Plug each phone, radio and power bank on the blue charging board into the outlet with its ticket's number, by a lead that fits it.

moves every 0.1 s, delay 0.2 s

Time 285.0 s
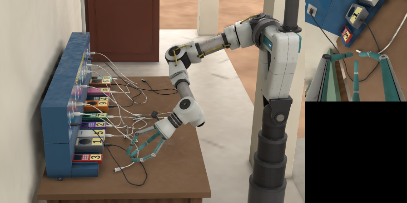C524 R480745677424560478558580517024t500481699i516509699m484509699e531679779

R479514498500486500500
R483518497
R491518497
R497515497
R502510497
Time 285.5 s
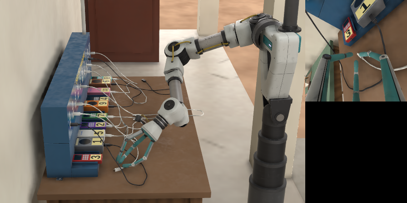C524 R471752675430561462553580530024t500481699i516509699m484509699e531676788

R503504495
R504500493
R504499493
hold
R502501498
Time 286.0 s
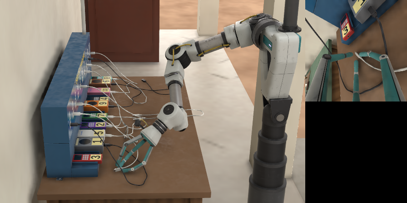C524 R471755674430560462553580530024t500481699i516509699m484509699e532679786

R501502500
R500503501
R500502501
hold
hold
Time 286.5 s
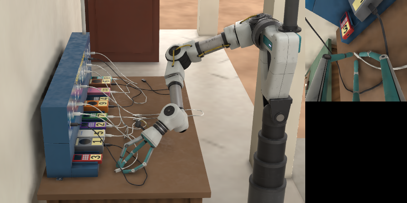C524 R471756673430560461553580529024t500481699i516509699m484509699e532680785

Ri500501501
hold
R500499500500499500500
R498493501500496500500m500502501
R494486504500494500500i501502501
R490485508i501501500
R490489509500497500500m500499500
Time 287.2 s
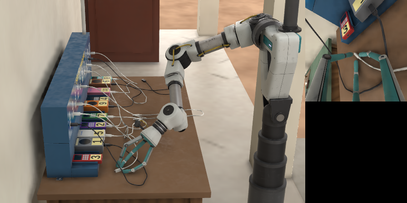C524 R471756674431561460552580531024t500481699i515509700m484510700e532679786

R493497507
R496501503
R500503500
R501502498
R503501496
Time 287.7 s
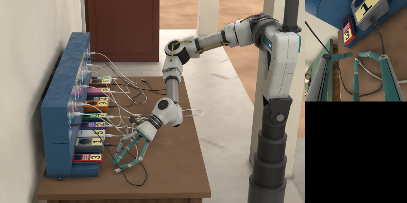C524 R467753677433561457551580533024t500481699i516510700m484508700e531675791

R503500495m500502500
R504500494m499503500
R505500493
R506500493m498504501
R506501493m498505501
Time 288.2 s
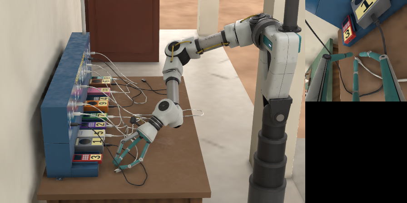C524 R468754675433560457551580533023t500481699i516510700m486507699e531676790

R507501493
R507502493m499501500e500501494
R507503494m500498500e500502496
R506505496e501504497
R504506499e502505499
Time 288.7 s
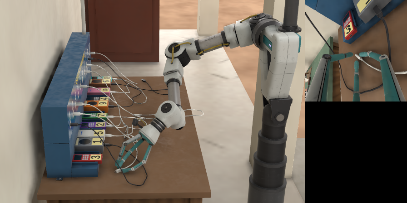C524 R471755673433561457551580532025t500481699i516510700m483511700e532677787

R502504500e501503500
hold
hold
hold
Ri500501500
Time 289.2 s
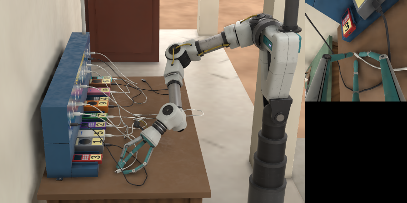C524 R472757672433560457551580533024t500481699i516508699m484508699e532678786

Ri500502500
R501499499500499500500m501502500
R500492500500495500500
R500485500500491501500t500503500i498500500m503500500
R500485498500492501500t500502499i497498499m503498499
R501491496t500509497i489493496m511493496
R501497494t500501501i499500501m501499501
R501500494t500501500i498499500m502499500
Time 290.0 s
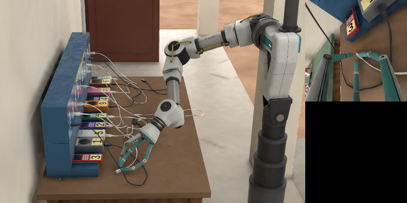C524 R472753672436560452548580536020t500484699i514508699m486508699e531675789

R501502496t500509497i490494496m510494496
R501504498t500499501i502501501m497501501
hold
R501502500
Rt500499500
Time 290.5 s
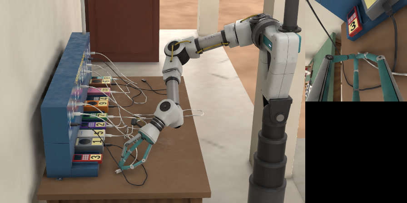C524 R472754670436560451547580537002t500491697i506503697m494503697e531675788

Ri502502501
Ri502503501
hold
Ri503504501
hold
R500500500i503505502
R499500502i504505502
R498500503i504506502
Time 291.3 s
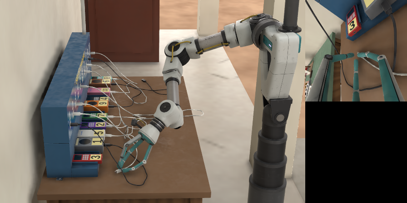C524 R472754670436560451547580537014t500486699i511505699m488507700e531676788

R497500504
R497500504
R497500504i505507503
R498500503i503507502
R498499502i499499499
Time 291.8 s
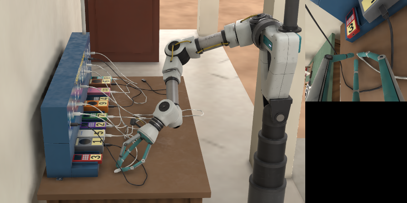C524 R470754672436560452547580537017t500486699i514508700m488507700e531676789

R499499501i497496498
hold
hold
hold
hold
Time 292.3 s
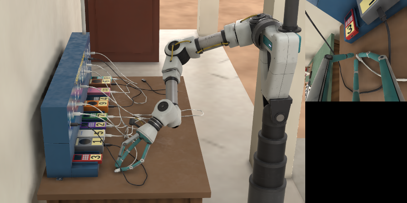C524 R470755673436560451547580537016t500486699i513508699m487507700e531676790

hold
hold
hold
hold
hold
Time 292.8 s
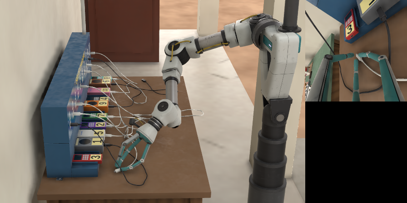C524 R470755673436560451547580537016t500486699i513508699m487507700e531676790

hold
hold
hold
hold
hold
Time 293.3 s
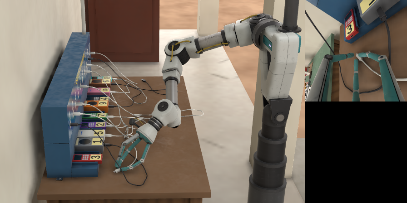C524 R470755673436560451547580537016t500486699i513508699m488507700e531676790

hold
hold
hold
R501500499
R502501499
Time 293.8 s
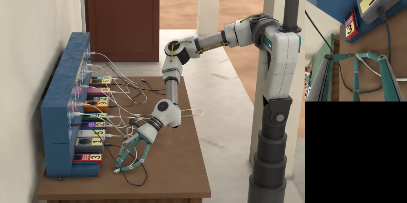C524 R470755673436560451547580537016t500486699i513508699m487507700e531676790

R502502499
R502503500
R501503501
R502503502
hold
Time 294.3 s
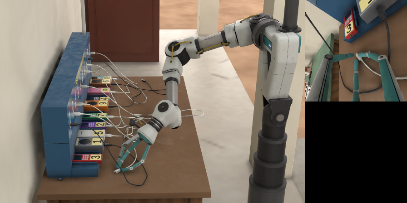C524 R470756673436560451547580537016t500486699i513507699m487507700e532676790

hold
hold
R501500500500501500500
R502501500500502500500t500503500i498499500m503499500
R502502500t500505500i496498500m505498500
R502503499i496498500m504498500
